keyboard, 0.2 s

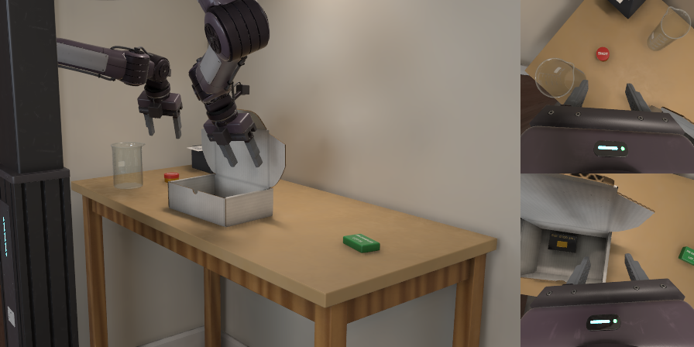R -35 301 1545, 36 87 33, 80 -11 -58, 64. L -268 281 1861, 5 89 45, 97 7 -25, 70. Base. Camera 450, 0 21 98, 100 0 0

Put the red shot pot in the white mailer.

R> d27 r14 s48 k2 q5 l2 L> d5 f2 w24 k1 q14 l1
